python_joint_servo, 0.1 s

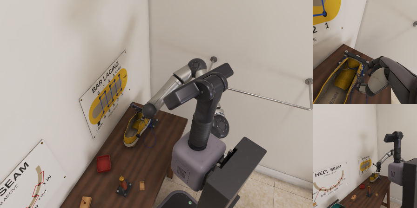R joints 126 31 50 128 77 79 -2, 443 -87 151, 34 25 -91, 24 -95 -18, 9, tips 15 24 91, 15 55 92, 5 37 62, -8 34 55. Torso joints 746. Base. Camera -161 426 1098, 48 -49 -73, -71 -71 0
arm.servo_j([2.205, 0.541, 0.874, 2.232, 1.346, 1.383, -0.042])
arm.gripper.move(0.009)
arm.move_thumb(0.015, 0.024, 0.091)
arm.move_index(0.015, 0.055, 0.092)
arm.move_middle(0.005, 0.037, 0.062)
arm.move_ring(-0.008, 0.034, 0.055)
torso.move(0.746)
base.move(0.000, 0.000, 0.000)

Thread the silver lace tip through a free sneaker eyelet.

arm.servo_j([2.152, 0.522, 0.798, 2.336, 1.096, 1.382, 0.227])
arm.gripper.move(0.010)
arm.move_thumb(0.014, 0.023, 0.091)
arm.move_index(0.014, 0.055, 0.092)
arm.move_ring(-0.008, 0.034, 0.056)
